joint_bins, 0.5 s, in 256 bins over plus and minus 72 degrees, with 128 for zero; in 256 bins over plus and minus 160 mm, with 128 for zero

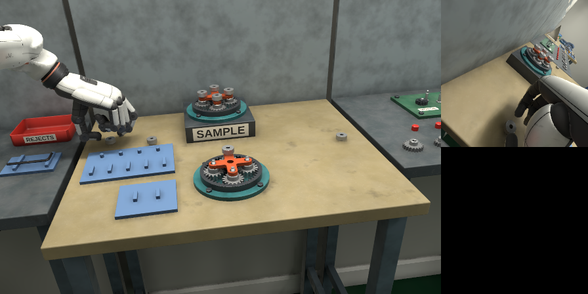R joints -10 47 54 -67 94 66, 804 -4 865, 1 -2 -100, 25 -97 3, 20, tips 24 37 154, 24 96 156, 9 62 105, -14 57 94, -30 56 84. Torso joints 363. Base. Camera -70 -291 1289, 88 1 -47, -2 -100 -6

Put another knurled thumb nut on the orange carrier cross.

128 129 129 129 126 131 38 128 128 128 128 128 128 128 128 128 128 128 128 128 128 128 128 128 128 128
